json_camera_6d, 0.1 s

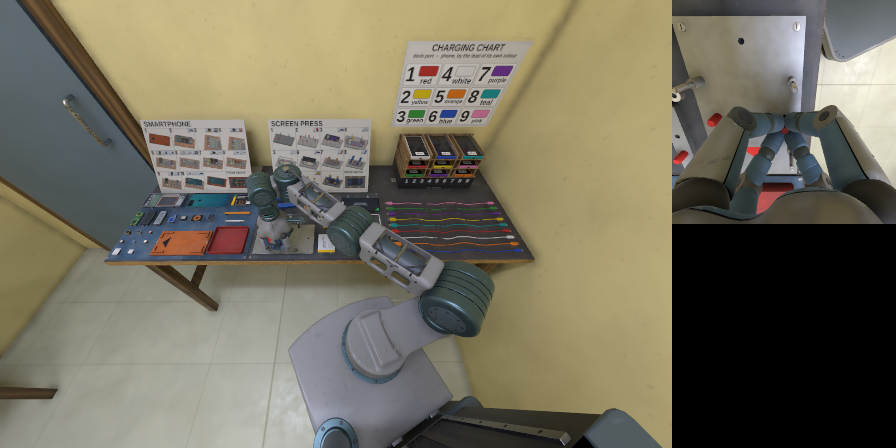R -197 70 797, 0 61 79, -70 56 -43, 7, tips 0 -12 157, 13 0 157, 0 13 158, -12 0 156. Base. Head -27 52. Camera 716, 0 -62 -79
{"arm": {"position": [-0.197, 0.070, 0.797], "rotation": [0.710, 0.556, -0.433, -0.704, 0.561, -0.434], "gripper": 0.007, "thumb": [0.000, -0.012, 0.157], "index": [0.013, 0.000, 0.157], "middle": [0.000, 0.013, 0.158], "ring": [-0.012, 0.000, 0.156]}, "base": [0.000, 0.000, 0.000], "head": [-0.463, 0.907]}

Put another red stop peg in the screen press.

{"arm": {"position": [-0.197, 0.072, 0.800], "rotation": [0.710, 0.556, -0.433, -0.704, 0.561, -0.434], "gripper": 0.000, "thumb": [0.000, -0.003, 0.153], "index": [0.001, 0.000, 0.150], "middle": [0.001, -0.001, 0.151], "ring": [-0.003, 0.000, 0.151]}, "base": [0.000, 0.000, 0.000], "head": [-0.463, 0.907]}
